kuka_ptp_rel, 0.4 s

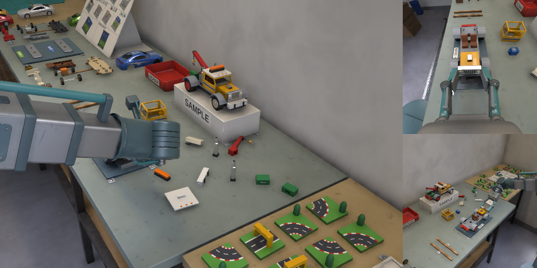R joints 75 69 55 53 59 -80 -109, 372 -454 67, 80 25 -54, 29 -96 0, 47. Torso joints 708. Base. Camera -474 -401 620, 82 -23 -53, -26 -96 1

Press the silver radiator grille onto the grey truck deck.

PTP_REL {A1 -0.26, A2 -0.27, A3 0.6, A4 0.7, A5 0.11, A6 0.35, A7 -0.11}
GRIP(37.7)
